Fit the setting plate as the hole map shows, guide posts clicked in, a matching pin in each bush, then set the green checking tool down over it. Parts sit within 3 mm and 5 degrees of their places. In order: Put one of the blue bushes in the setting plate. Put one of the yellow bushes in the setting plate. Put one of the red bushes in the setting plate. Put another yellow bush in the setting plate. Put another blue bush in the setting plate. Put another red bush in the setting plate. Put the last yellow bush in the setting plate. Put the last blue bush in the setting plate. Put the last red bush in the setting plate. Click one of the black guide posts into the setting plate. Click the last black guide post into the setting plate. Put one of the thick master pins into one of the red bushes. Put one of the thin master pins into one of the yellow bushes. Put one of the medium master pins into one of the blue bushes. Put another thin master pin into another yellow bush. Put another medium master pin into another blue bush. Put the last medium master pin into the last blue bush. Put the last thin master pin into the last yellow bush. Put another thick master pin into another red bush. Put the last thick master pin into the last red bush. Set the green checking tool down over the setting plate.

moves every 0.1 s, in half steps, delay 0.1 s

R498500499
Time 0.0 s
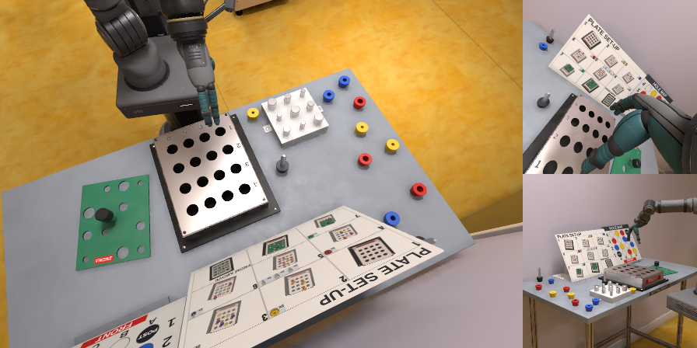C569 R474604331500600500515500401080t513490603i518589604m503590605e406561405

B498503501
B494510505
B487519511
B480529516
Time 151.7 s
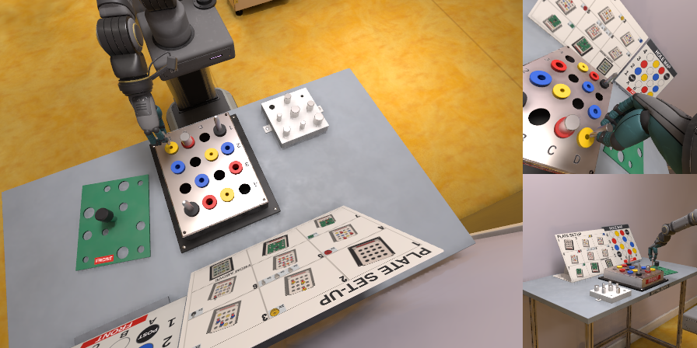C569 R439634328500600500512500401008t513527604i518548605m503546605e423564428

R499524497
R499522497
R499520497
R499516497
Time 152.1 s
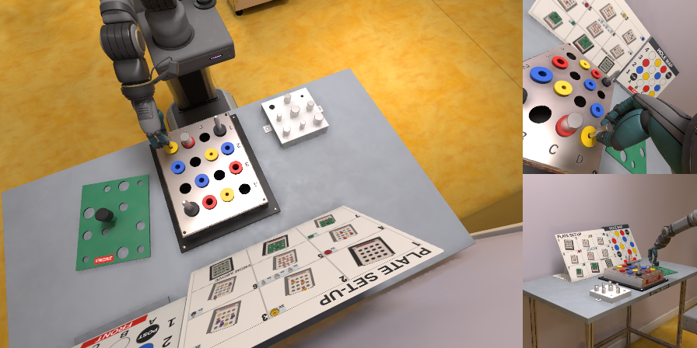C569 R439638328500600500512500401008t513527604i518548605m503546605e424565427

R500512500
hold
R500502500
hold
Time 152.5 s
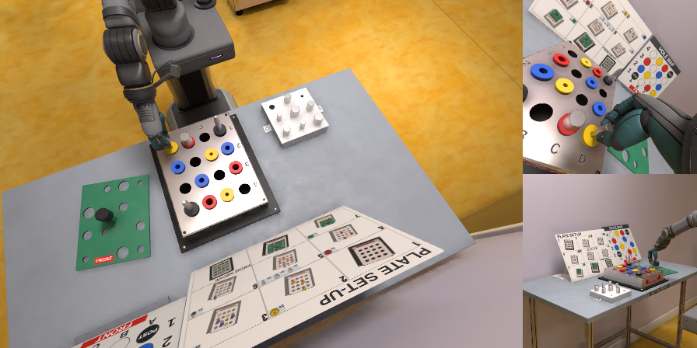C569 R439640328500600500512500401008t513527604i518548605m503546605e424565426

hold
R498510499t502505499
R500520500
R500528500
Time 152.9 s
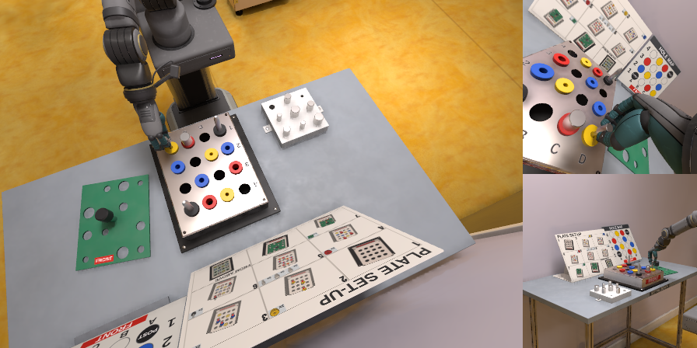C569 R439640328500600500512500401008t513527604i518548605m503546605e424565426

R500528500t501503499i500497499
R500522500t500501500i500499500
Rt500499500i500501500m500501500
Rt500499500i500501500m500502500
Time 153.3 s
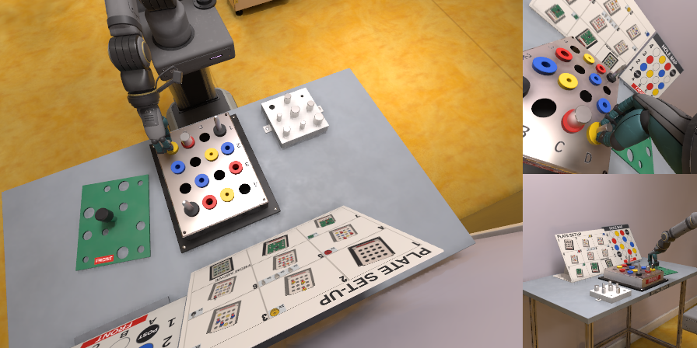C569 R439644328500600500512500401009t513526605i518549606m503546605e424566425

R498502499t500498500i500502500m500503500
Rt500497500i500502500m500503500
Rt500495500i500507500m500507500
Rt500497500i500506500m500507500
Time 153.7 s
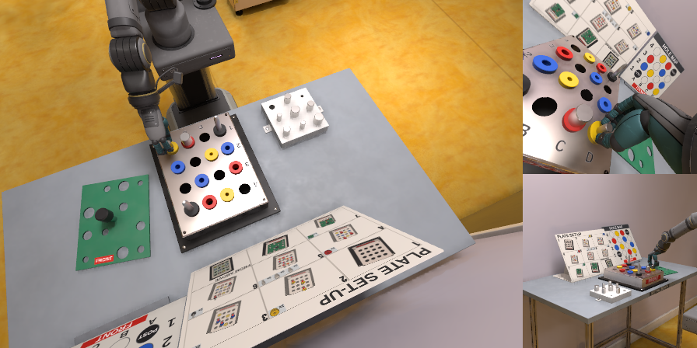C569 R439645328500600500512500401014t513524605i518551606m503549605e424566425

Rt500499500
Rt500501500
R500490500
R500476500
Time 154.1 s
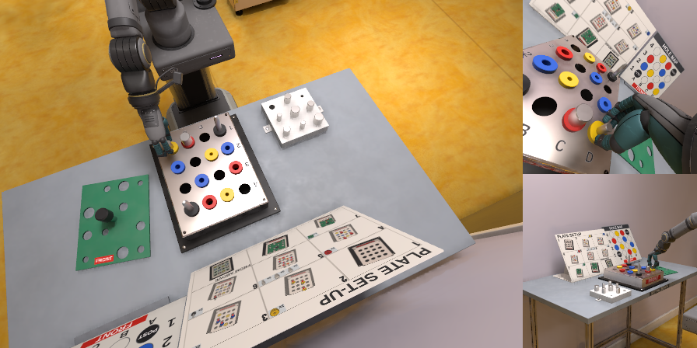C569 R439645328500600500512500401021t513522605i518556606m503556605e424566425

R506454502
R516434508500496500500
R539424521500488500500t500497500i499503500m500504500
R571428540500476500500
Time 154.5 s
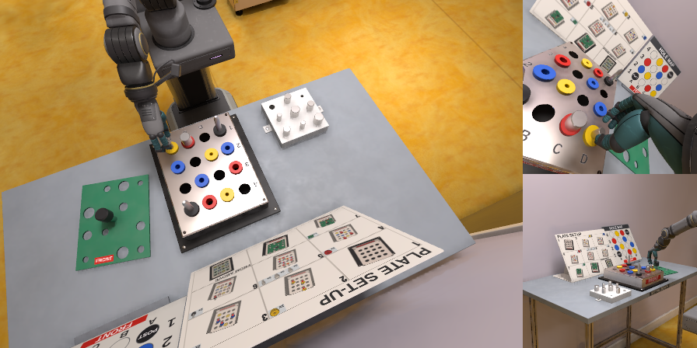C569 R440638329500600500513500401021t513522605i518557606m503556605e424565427

R599442558500466500500
R619456567500460500500
R626470571500456500500
R629482575503456499500
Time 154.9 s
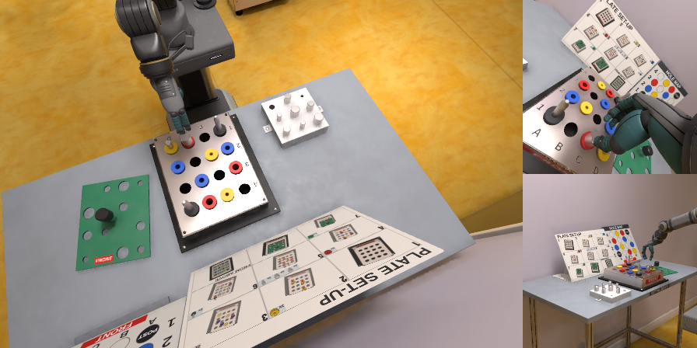C569 R455629337500600500530500405027t513519605i517559606m503560605e424563434

R631496575503456499500
R631506575502456501500
R631516575500456500500
R629528575500456500500
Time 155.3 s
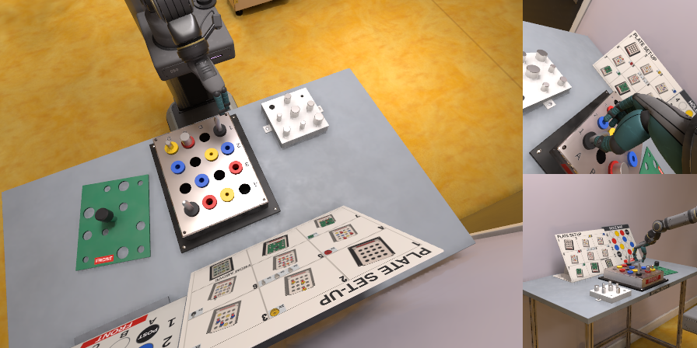C569 R476628349500600500552500414027t513519605i517559606m503560605e425562437

R625538573501458498500
R623546573501458498500
R622548570501458498500
R622548570501460498500
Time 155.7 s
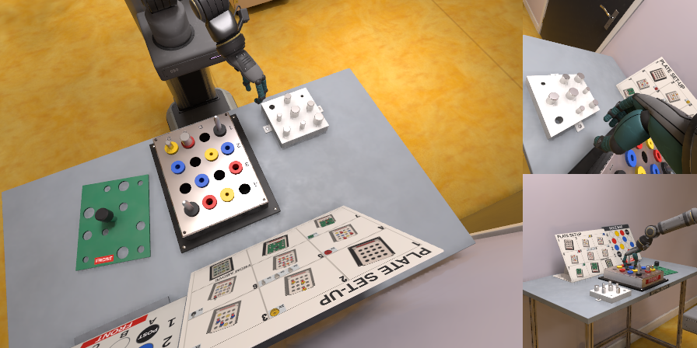C569 R496634360500600500570500429027t513519605i517559606m503560605e428563436

R611548564501462498500
R596546555501468498500
R569544540500476500500
R544538525500486500500
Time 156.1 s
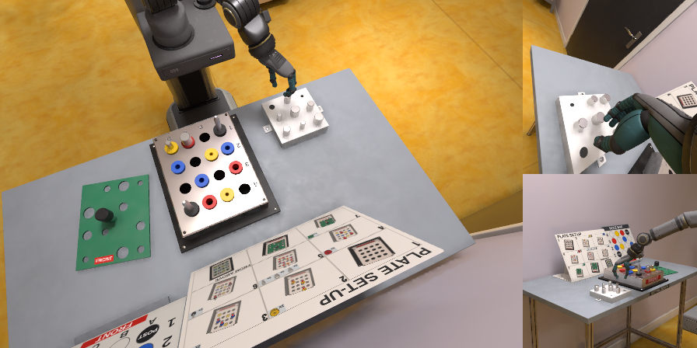C569 R513641370500600500583500444027t513519605i517559606m503560605e434565430

R523530514500492500500
hold
R502508501
hold
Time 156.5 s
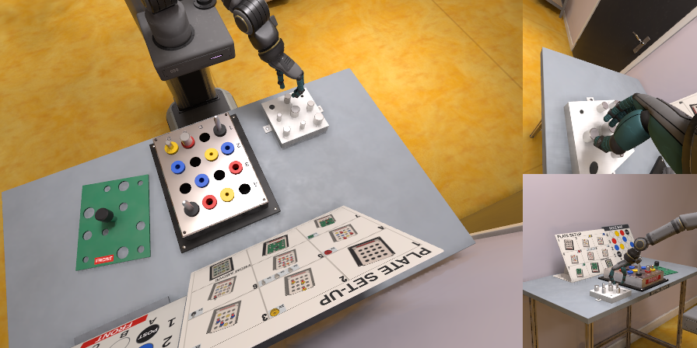C569 R517646372500600500585500448027t513519605i517559606m503560605e437567428

hold
hold
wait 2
R498514499
R498530499
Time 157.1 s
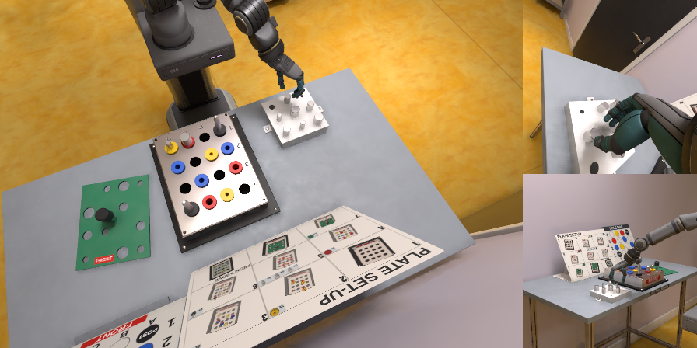C569 R517646372500600500585500448027t513519605i517559606m503560605e437567427

R498544499
R500548500t500505500i500495500m501497500
R500542500t500507500i500493500m501491500
R500534500i500493500m500489500
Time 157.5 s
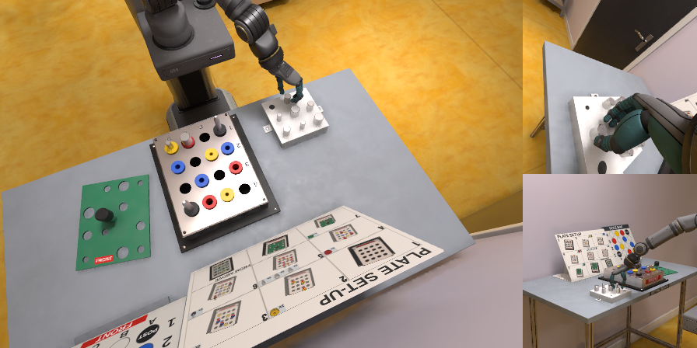C569 R517653373500600500585500448024t513521605i517557606m503558605e438568426

R498520499t500505500i500493500m500494500
R498510499t500502499i500497499m500500499
Rt500506498i500495498m500500499
Rt501510497i500494497m500499499
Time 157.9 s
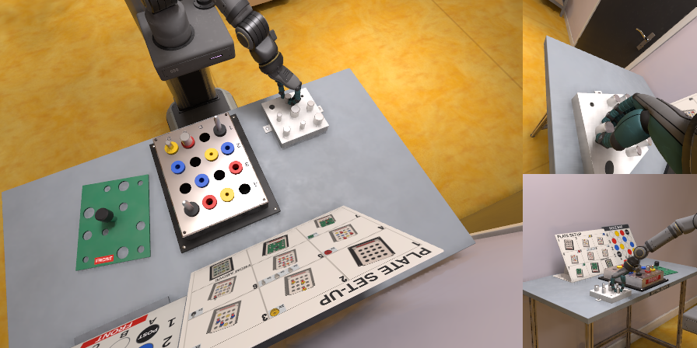C569 R517656373500600500585500448015t513524605i517552606m504552605e440569424

Rt501508498i500495498
Rt501506499
R498490499
R498476499
R499458497
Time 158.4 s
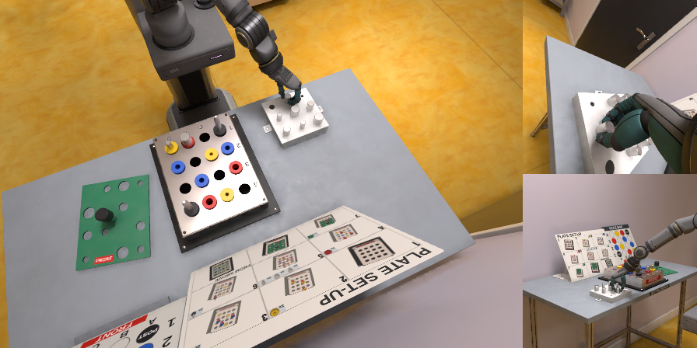C569 R517655373500600500585500448014t513525605i518552605m503552605e439569425

R499444497
R489432490500504500500
R470420475500510500500
R446414455500518500500t500507498
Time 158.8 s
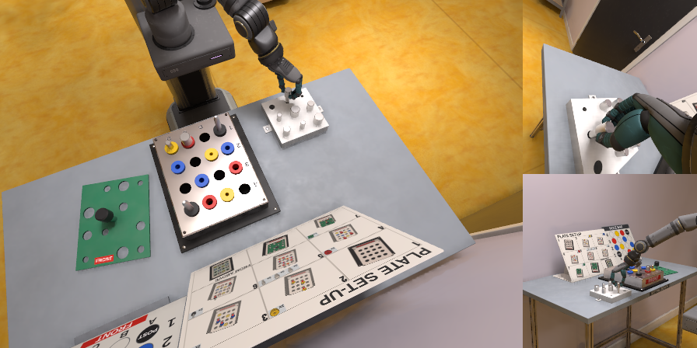C569 R517647372500600500585500447014t513525605i518552605m503552605e438567427

R420420436500526500500t501508497
R402430421500532500500t501509497i500494498m500498499
R392438413500536500500
R389440410500536500500t501508498
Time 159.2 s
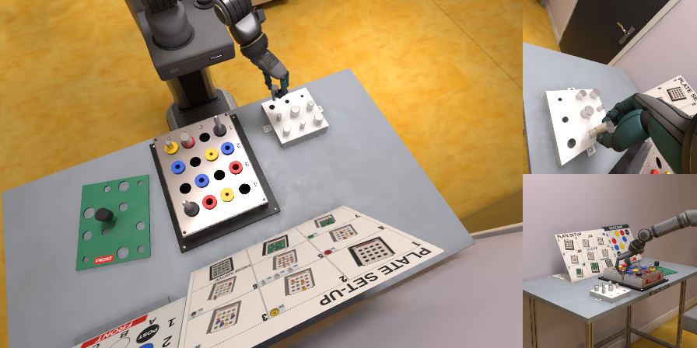C569 R505635362500600500577500436013t513526604i518552605m503552605e432565431

R389440410500536500500
R389442410500536500500
R389442410500538500500
R385454407500538500500
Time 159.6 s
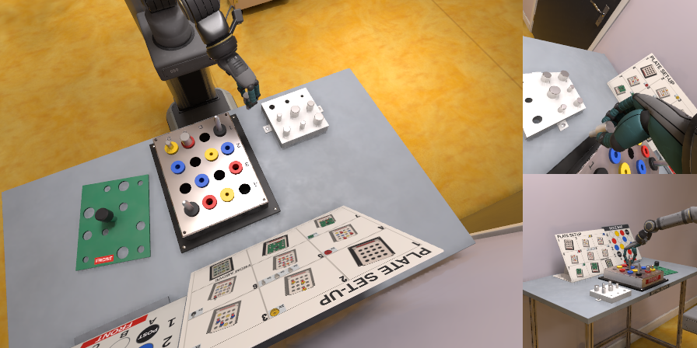C569 R488626349500600500563500422013t513526604i518552605m503552605e429563432

R384470407500538500500
R382492406500538500500
R384512407500538500500
R384528407499538502500
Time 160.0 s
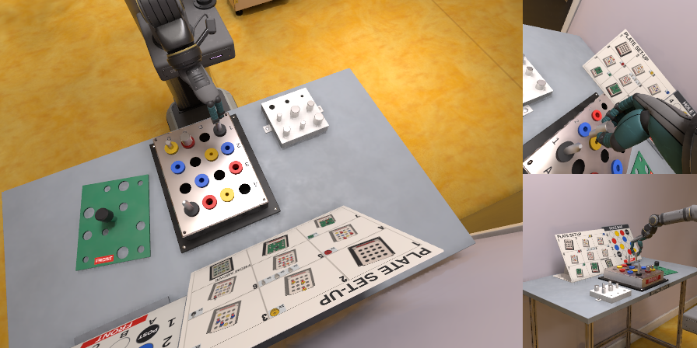C569 R467622332501600500544500410013t513526604i518552605m503552605e427565428

R385538407499538502500
R396540415499536502500
R410542428500530500500
R434540446500522500500
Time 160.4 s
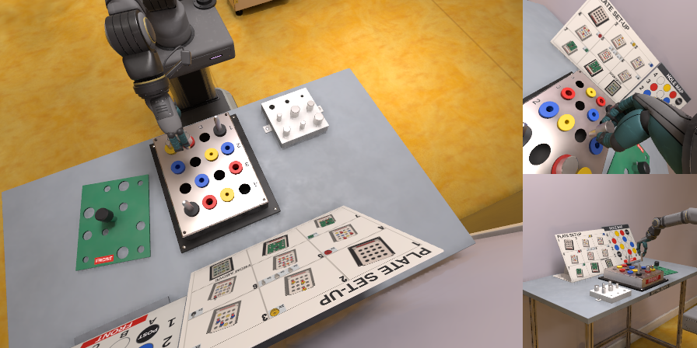C569 R452627320500600501527501404013t513526604i518552605m503552605e426567421

R456538467500514500500
R477528482
R490516492
R497508497498502499500
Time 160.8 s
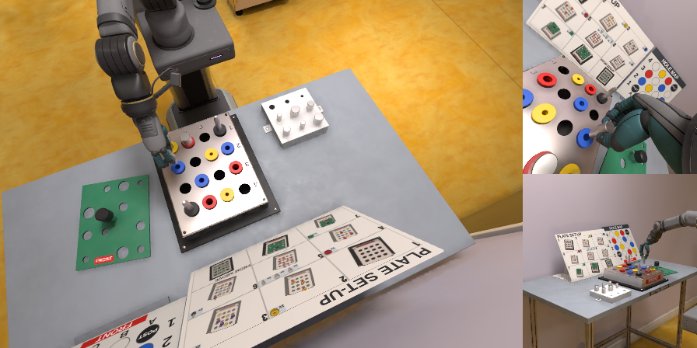C569 R445633315500600501519501402013t513526604i518552605m503552605e426570416

R498502499
hold
hold
hold
hold
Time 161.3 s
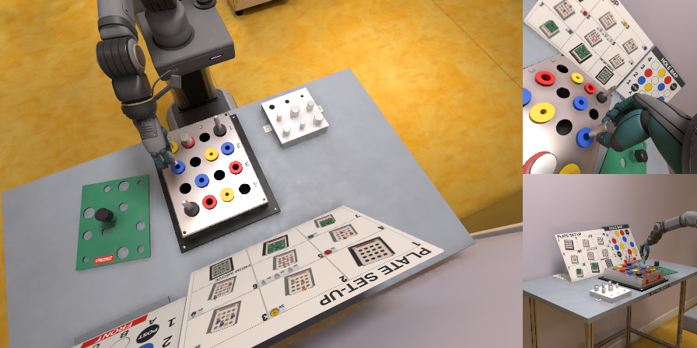C569 R445634315500600500519500402013t513526604i518552605m503552605e426571416

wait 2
R500510500
R500520500
R498526499
R498524499
R498522499
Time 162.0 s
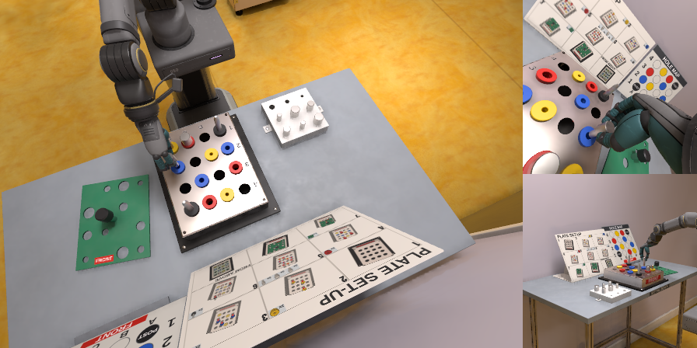C569 R445637315500600500519500402013t513526604i518552605m503552605e426571415

R500518500
R500514500
hold
hold
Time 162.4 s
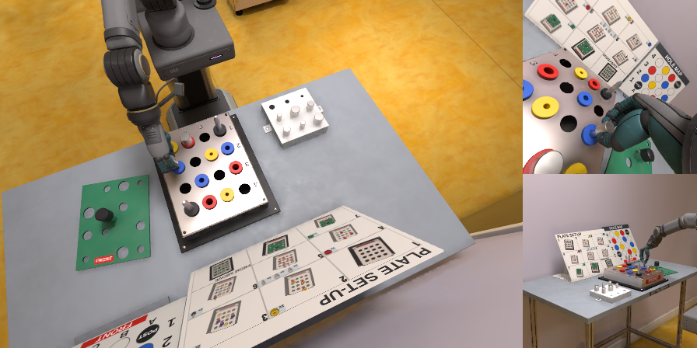C569 R445639315500600500519500402013t513526604i518552605m503552605e426571415

hold
hold
R500510500
R500520500
R500528500
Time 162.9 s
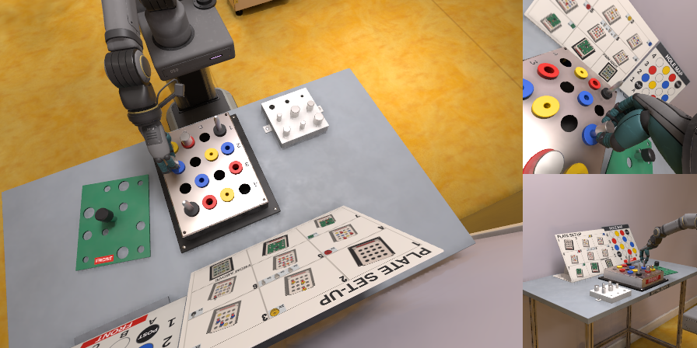C569 R445641315500600500519500402013t513526604i518552605m503552605e426572414

R500528500t502506499i499495499
R500520500t501502500i500498500m500499500
R500512500t500499500i500501500m500501500
Ri500501500m500502500
